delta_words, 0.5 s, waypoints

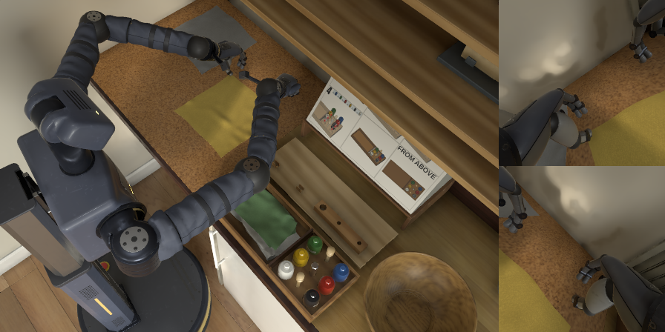R 109 1294 1021, 4 99 14, 55 -14 82, 30, tips 15 24 124, 24 69 125, 6 69 126, -10 41 66, -21 39 60. L -48 1296 1143, 13 99 6, -72 14 -68, 29, tips 14 -24 125, 24 -69 125, 7 -69 125, -10 -40 66, -21 -39 59. Base. Camera 1332, 0 87 50, 100 0 0

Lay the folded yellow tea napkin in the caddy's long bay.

R left 16 near 17 tipnear 1 cw 1 open 2t500498500i500501500m500501500l499500500 L left 13 up 1 near 13 tipnear 1 cw 1 tipleft 1 open 3t501501500i500498500m500498500r500500500l499500500 B500500500
